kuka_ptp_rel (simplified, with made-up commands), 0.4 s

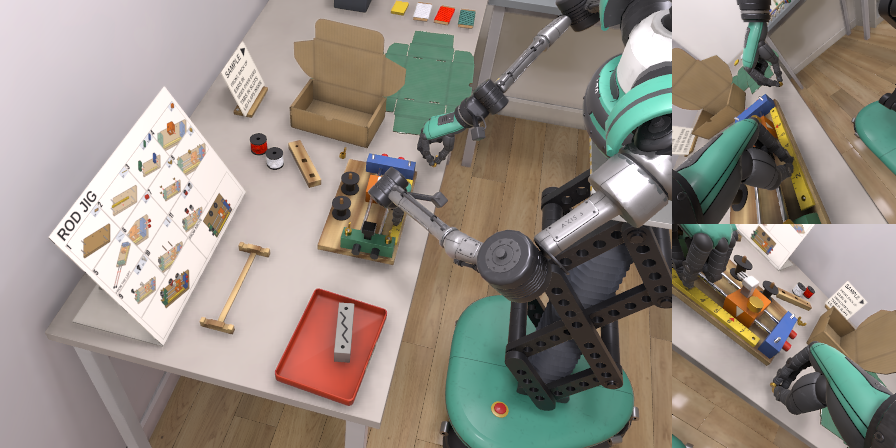R joints 27 58 -69 118 9 -60 72, 375 -174 45, -1 -1 -100, 100 4 -1, 0, tips 15 38 124, 23 51 125, 6 54 125, -10 43 56, -22 42 51. L joints 46 33 -71 81 86 -54 -58, 428 41 44, 0 0 -100, 1 100 0, 0, tips 14 -38 124, 19 -49 125, 7 -44 69, -10 -41 62, -21 -40 56. Torso joints 378. Base. Camera 336 1060 1157, 15 -65 -75, -97 -23 1

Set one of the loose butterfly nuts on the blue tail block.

R: PTP_REL {A1 -0.38, A2 -1.77, A3 -0.25, A4 -3.22, A5 -0.94, A6 1.65, A7 -0.12}
L: SET_middle({middle_x 0.0, middle_y 0.0, middle_z -1.8})
